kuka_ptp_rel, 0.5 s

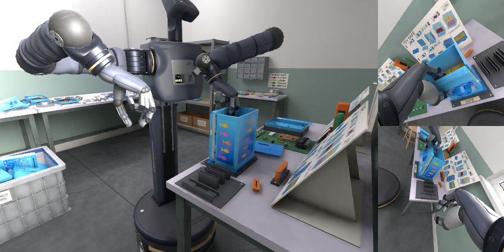R joints 91 80 -83 98 122 -77 -57, 461 -368 252, 0 0 -100, 28 96 0, 16, tips 15 32 124, 23 62 125, 6 63 125, -10 40 66, -21 39 59. L joints 107 12 -104 129 75 -101 136, 379 32 198, -4 5 -100, -92 -38 1, 22, tips 16 -27 124, 32 -61 125, 8 -65 125, -10 -43 56, -21 -38 53. Torso joints 649. Base. Camera 914 -519 381, -79 54 -30, 57 82 -1

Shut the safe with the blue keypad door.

R: PTP_REL {A1 0.02, A2 -0.02, A3 0.01, A4 0.04, A5 -0.02, A6 0.00, A7 0.06}
R: GRIP(15.9)
L: PTP_REL {A1 -0.44, A2 -0.54, A3 -0.30, A4 -0.42, A5 -0.43, A6 0.08, A7 0.25}
L: GRIP(6.4)
